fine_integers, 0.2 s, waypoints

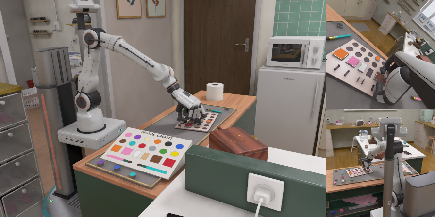R 664 59 16, 0 0 -100, 100 3 0, 21, tips 24 37 154, 25 94 156, 9 64 89, -15 61 79, -31 59 72. Base. Camera 1099 -1121 535, -42 85 -33, 90 43 -4
66414,5869,1578,-21876,-22495,-26,2054,2395,3714,15426,2455,9383,15596,923,6414,8888,-1472,6071,7938,-3104,5911,7193,0,0,0

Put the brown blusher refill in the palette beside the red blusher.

66415,5949,2873,-21880,-22502,-30,1325,2396,4331,15472,2449,9084,15640,923,6214,10587,-1372,5671,9338,-3054,5511,8492,1,0,0
